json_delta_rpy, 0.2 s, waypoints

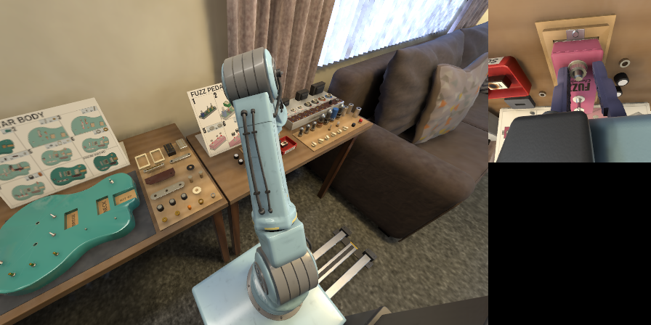R 450 -265 866, 0 1 -100, -14 99 1, 26. Camera 7 142 1446, 58 -37 -73, -54 -84 0

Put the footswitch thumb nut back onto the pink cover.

{"arm": {"position": {"x": 1.0, "y": -0.2, "z": 0.0}, "rotation": {"roll": 0.0, "pitch": 0.1, "yaw": 2.6}, "grip": 0.46}}
